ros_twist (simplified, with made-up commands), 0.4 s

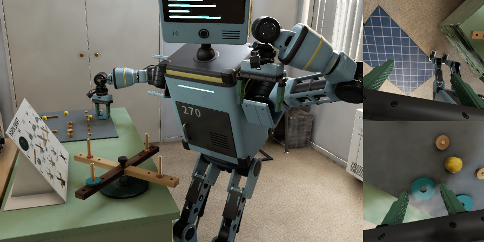R 6 -759 31, 0 -1 -100, 21 -98 1, 60. L 320 351 368, 0 -1 -100, 0 -100 1, 110. Base. Camera 1241 805 643, -74 -59 -31, -63 78 1

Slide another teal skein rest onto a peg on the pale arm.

right_twist: {linear: {x: 0.004, y: 0.000, z: -0.019}, angular: {x: 0.00, y: 0.00, z: 0.00}}
right_gripper: {position: 0.060}
left_twist: {linear: {x: 0.000, y: 0.000, z: 0.000}, angular: {x: 0.00, y: 0.00, z: 0.00}}
left_gripper: {position: 0.110}
cmd_vel: {linear: {x: 0.000, y: 0.000}, angular: {z: 0.000}}
